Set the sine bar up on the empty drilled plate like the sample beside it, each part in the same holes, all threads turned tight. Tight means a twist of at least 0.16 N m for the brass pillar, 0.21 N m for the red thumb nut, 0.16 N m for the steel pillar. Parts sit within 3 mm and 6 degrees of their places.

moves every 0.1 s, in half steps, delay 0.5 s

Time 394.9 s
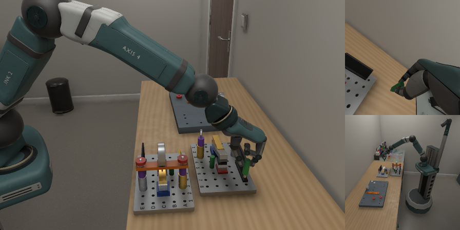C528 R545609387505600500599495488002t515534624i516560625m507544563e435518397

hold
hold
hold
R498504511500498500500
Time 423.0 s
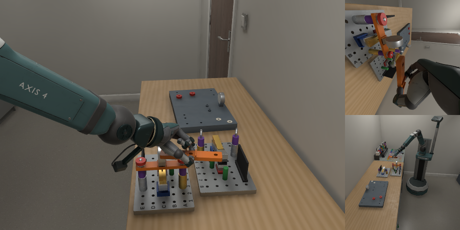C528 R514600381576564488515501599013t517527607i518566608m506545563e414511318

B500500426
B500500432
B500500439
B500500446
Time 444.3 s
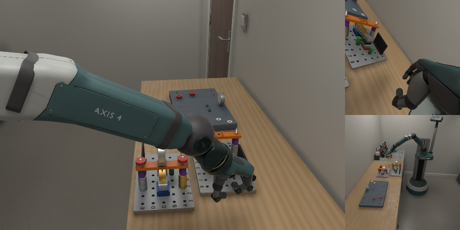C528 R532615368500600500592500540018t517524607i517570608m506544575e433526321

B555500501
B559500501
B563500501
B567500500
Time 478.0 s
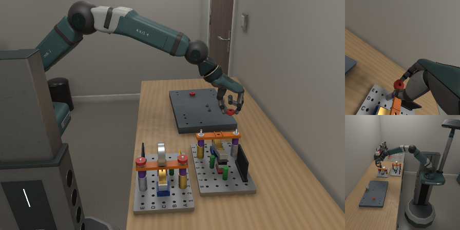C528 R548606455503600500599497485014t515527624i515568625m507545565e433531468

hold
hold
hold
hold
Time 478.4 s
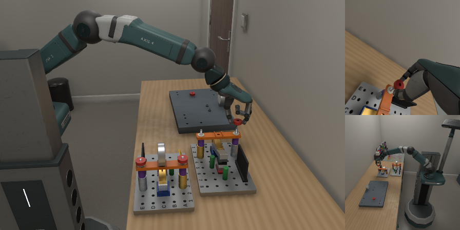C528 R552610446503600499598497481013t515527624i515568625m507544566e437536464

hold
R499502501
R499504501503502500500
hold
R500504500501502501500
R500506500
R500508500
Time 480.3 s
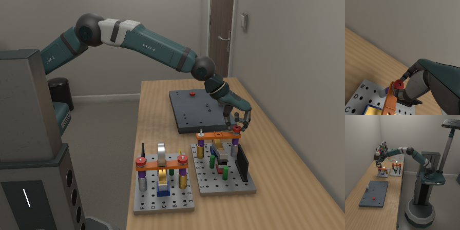C528 R551616446503600500598498479013t515527624i515567625m507544566e438538464

R499502501t500497500i500503500
Rt500496500i500504500
hold
Rt500497500i500501500m500500502
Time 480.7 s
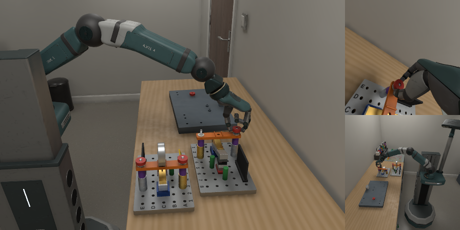C528 R551617446502600501598498479013t515528624i515567625m507544566e438539464

Rm500500505
R499500501m500500506
R490500509500498503500m500500505
R482500513498494504500
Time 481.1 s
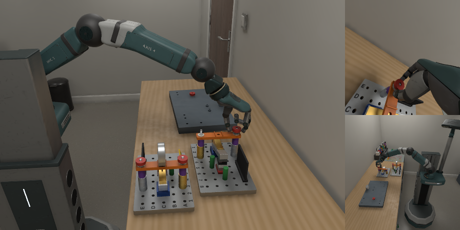C528 R551617446502600501598498479017t515525625i515570625m507544566e438538464

R482500497498498504500m499500502
R486500478500502503500
R486502467501506501500i501492499m500500501
R491500465500506500500i501491499
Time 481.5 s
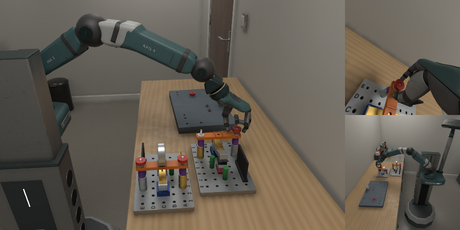C528 R551617446502600501598498479020t515522624i515572625m507544570e438538464

R519500473i501492499
R549500483i500499500
R544502504500498500500i499502500
R520500525500494500500
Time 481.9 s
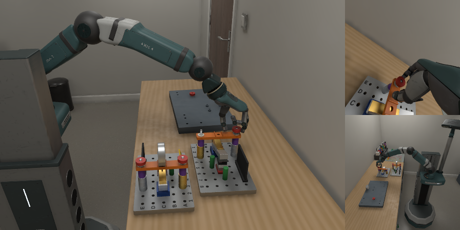C528 R548617446500600500598500480024t515522624i515578626m506544574e437536464

R505496539500494500500
R507498542500494500500t503501500
R512500540500494500500t506504500
R508498539499494499500t507508499
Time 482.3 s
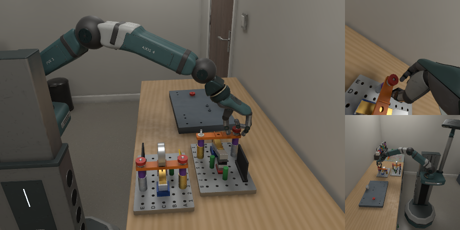C528 R552617440500600500597500478019t515522625i516569625m506543574e440542462

R477498528t505510499
R450500513501500499500t502505499
R455498489500504500500t499500500
R482498471500506500500
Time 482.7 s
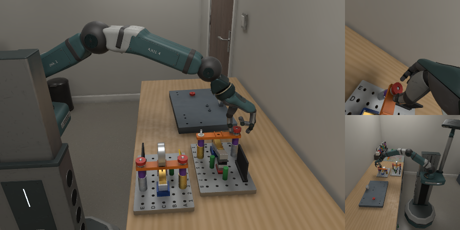C528 R555617446499600500598501482026t510516625i515571625m507544574e442544464

R497502463501506501500
R491502457501506501500t499499500
R484502458501506501500i500495500
R489502464500506500500i500492499
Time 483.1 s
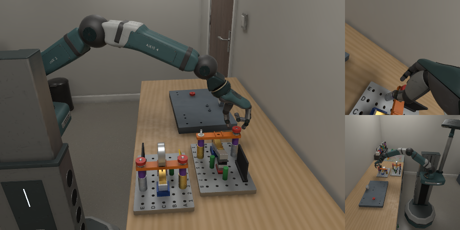C528 R551617452500600500599500484018t517524624i515571625m507544574e438538466

R520500471i501493499
R548500482i500498500
R544502504501498501500i500501500
R520500528500496500500
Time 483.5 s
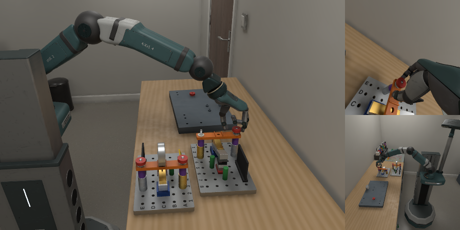C528 R549617446500600500598500480022t516523624i515577626m506544574e437536464

R505496539499494499500i500501500
R506498540499494499500
R512500543500494500500t506502500
R509500540500494500500t508507500
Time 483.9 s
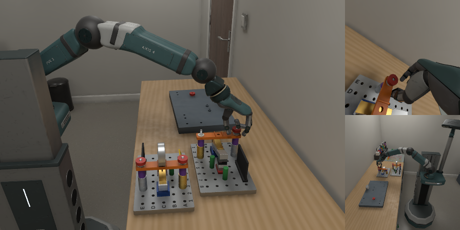C528 R552617440500600500597500478019t515523624i515570625m507544574e440541462

R479498527t506509500
R448498511t501504500
R455496489500504500500t499500500
R483500472500506500500t498499500
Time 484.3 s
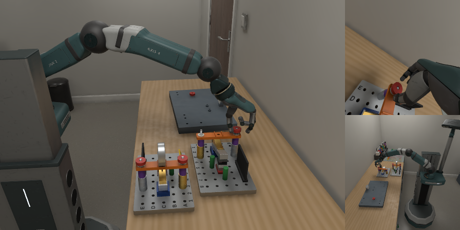C528 R555617446500600500598500481026t510517624i515571625m507544574e441544464

R497504463501506501500
R491502457501506501500t499499500
R484502458500506500500i499495500
R489504464500506500500i499492499
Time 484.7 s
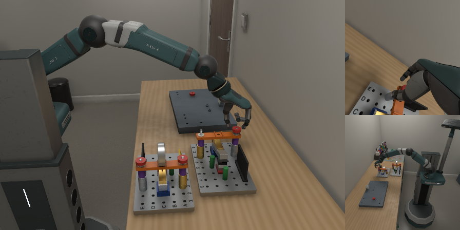C528 R551617452500600500599500484019t517524624i515571625m507544574e438538466

R520502471i500492499
R549500480i500498500
R542502505500498500500i500501500
R520500528500494500500
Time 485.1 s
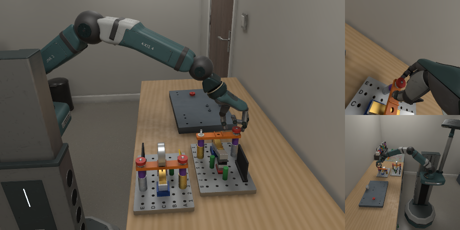C528 R548617446500600500598500480023t516523624i515577626m506544574e437536464

R505496539500494500500i500501500
R506498540500494500500
R512498543500494500500t505503500
R508498539500494500500t507507500
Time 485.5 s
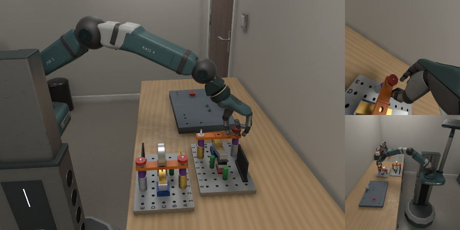C528 R552617440500600500597500478019t515522624i515570625m507544574e440542462

R479500527t505509499
R451500511t502504499
R457496490501504499500t499500500
R480498472500506500500
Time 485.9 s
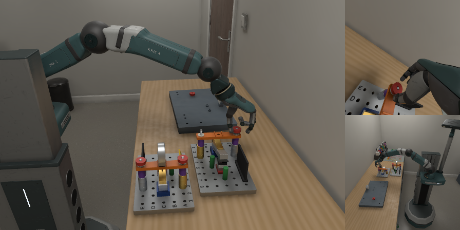C528 R555617446499600500598500482026t510516624i515571625m507544574e441544464

R495502464500506500500
R491502457500506500500
R484502455501506501500i499495499
R490502461501506501500i500492499
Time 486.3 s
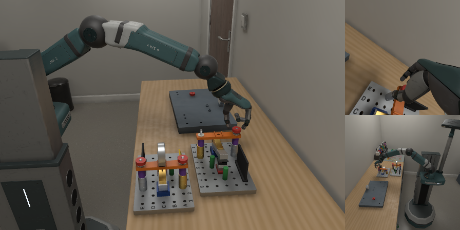C528 R551617452500600500599500484019t517524624i515571625m507544574e438538466

R520500471i500492499
R549500483i500499500
R542502505500498500500
R521502527500494500500
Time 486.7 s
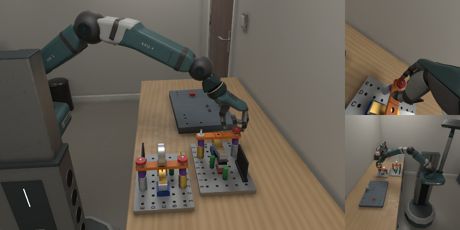C528 R548617446501600500598499480023t516522624i515578626m506544574e437536464

R506496537499494499500
R506498540499494499500
R512498543500494500500t506503500
R509498540500494500500t507507500
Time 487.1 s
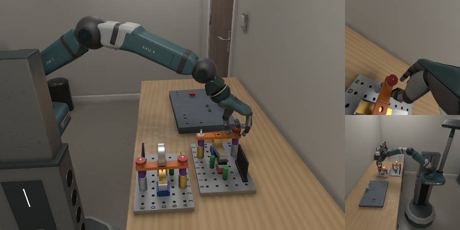C528 R552617440500600500597500477019t516522624i515570625m507544574e440542462

R479500527t506509499
R448500511t501504499
R454496490501504499500t499500500
R482498473500506500500
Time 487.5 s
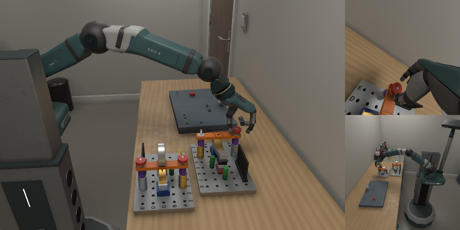C528 R555617446500600500598500482026t510516625i515571625m507544574e441544464

R497504463501506501500
R493502456501506501500
R484502455500506500500t499500500
R484502464500506500500i499492500
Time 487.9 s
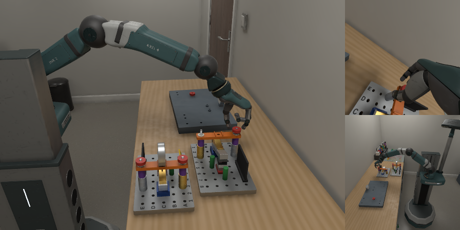C528 R551617452500600500599500484019t517524624i515571625m507544574e438538466

R490502480i500493500
R496500490i500498500
Ri500501500
hold
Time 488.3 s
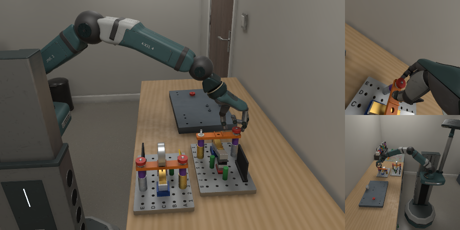C528 R549617446500600500598500480023t516522624i515577626m506544574e437536464

R504500499i500501500
R530500492
R553500490
R544502507500498500500
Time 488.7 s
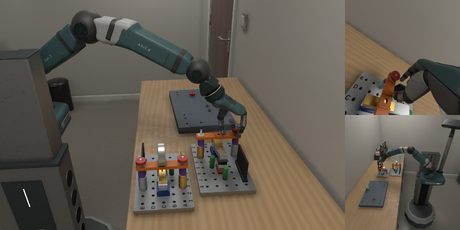C528 R546617441500600500597500478020t515522624i515570626m507544574e436536462

R520500528500496500500
R505496539500494500500
R506498540500494500500t503500500
R512498540500494500500t506503500
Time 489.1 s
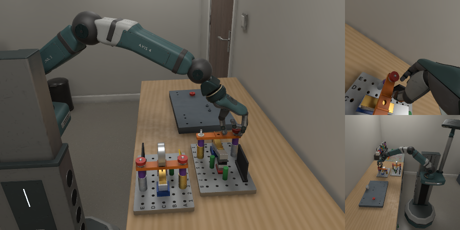C528 R549617440500600500597500478020t515522624i515571626m507544574e437538462

R508498539499494499500t507507500
R479500527t506509499
R450500513500500500500t503506499
R455498492500504500500t499501500
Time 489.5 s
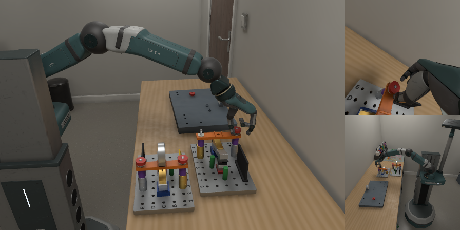C528 R554617444500600500598500480023t510520624i515571626m507544574e441544463

R480498472500506500500t498499500
R497502463501506501500
R493502456501506501500t499499500
R484502455500506500500i499494499
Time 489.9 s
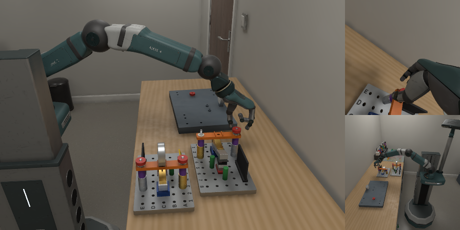C528 R554617451500600500599500484020t516522624i515571626m507544574e440541466

R488502462500506500500i500492499
R520500471
R551500482i500499500
R544502504500498500500i500501500
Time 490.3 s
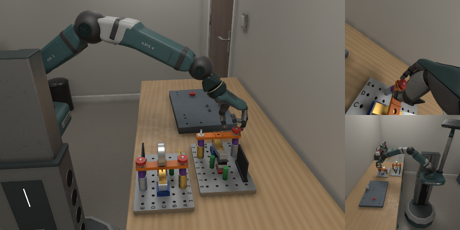C528 R549617448500600500598500482022t516523624i516576626m506544574e437536465

R520500528500496500500
R505496539500494500500
R506498540500494500500
R512500543500494500500t505502500
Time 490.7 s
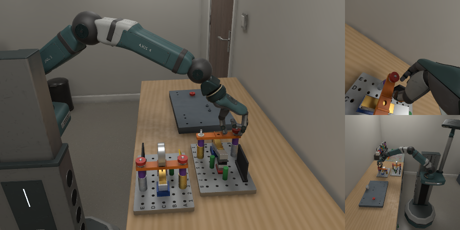C528 R549617440500600500597500478020t515522624i515570625m507544574e437538462

R508498539500494500500t507507500
R479500527t506509500
R450500513
R455496492501504499500t499501500
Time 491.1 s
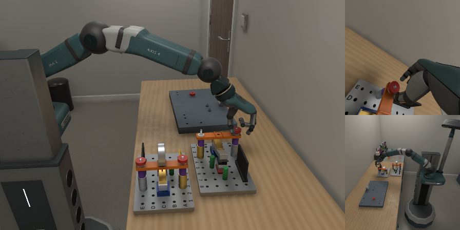C528 R554617444500600500598500480022t511520624i515571625m507544574e441544463

R480498472500506500500t498499500
R495504461500506500500
R492502454500506500500t499499500
R486500457501506501500i499494500
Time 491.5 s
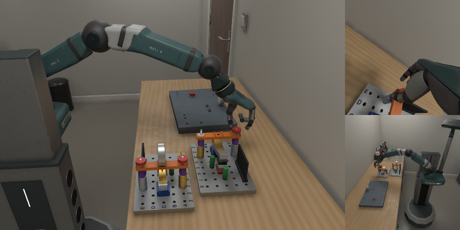C528 R554617451499600500599501484020t516522625i515571625m507544574e441542466

R489502464501506501500i500492499
R521502473i500493499
R549500480i500499500
R544502504500496500500i500501500
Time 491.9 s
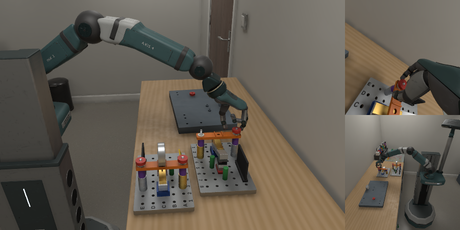C528 R549617448501600500598499481022t515523625i516576626m506544574e437536465

R520500528500494500500
R505496539499494499500i500501500
R506498540500494500500t503500500
R510498542500494500500t506502500
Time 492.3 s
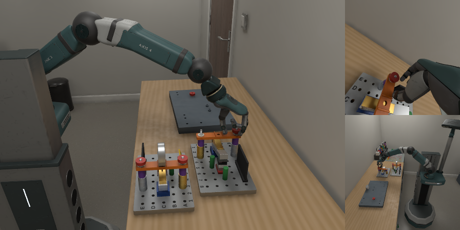C528 R549617441500600500597500477019t515522625i515570625m507544574e438538462

R508498539t508506499
R479498527501498499500t506509499
R450500513t502505499
R457498490500502500500t499501500
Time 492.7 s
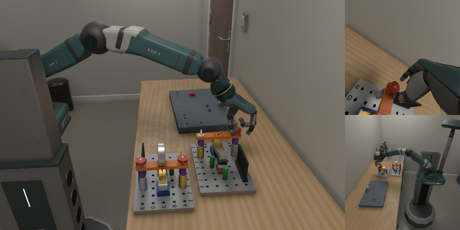C528 R554617444500600500598500480022t510520625i515571625m507544574e441544463

R482500471500504500500
R495504461500506500500t498499501
R491502457500506500500i499497500
R484500458501506501500i499494499
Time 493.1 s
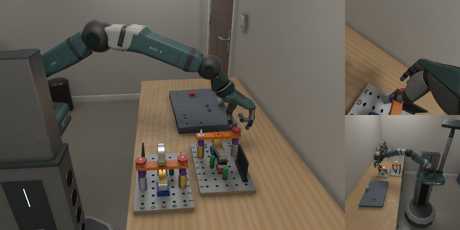C528 R554617451500600500599500484021t517522624i515571625m507544574e441542466

R489502464501506501500i500492499
R520502471i500493499
R549500480i500499500
R544502504500498500500i500501500
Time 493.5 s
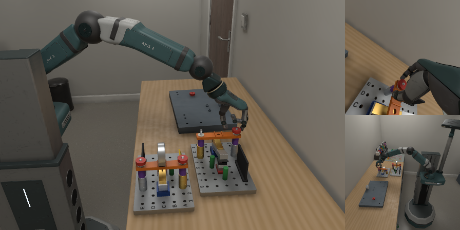C528 R549617448501600500598499482022t516523624i516576626m506544574e437536465

R520500528500494500500
R506496540499494499500
R506498540500494500500
R510498542500494500500t506502499
